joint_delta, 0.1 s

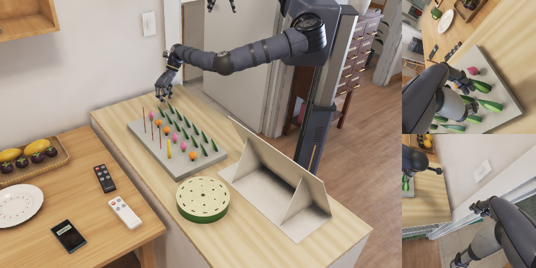R joints 144 56 -112 136 92 -78 78, 402 -181 455, 0 0 -100, 100 0 0, 96, tips 15 -12 123, 21 106 124, 4 106 125, -13 107 122, -28 104 102. L joints 71 9 -86 59 42 -90 88, 646 106 126, -18 7 -98, -77 -63 10, 20, tips 15 -30 124, 23 -64 126, 6 -64 126, -10 -40 66, -22 -39 60. Torso joints 823. Base. Camera 411 1485 959, 4 -80 -60, -100 -6 2

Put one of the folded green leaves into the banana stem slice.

L493497499497495503504499t500499500i500502500m500500500r500500500l500500500 B500500500
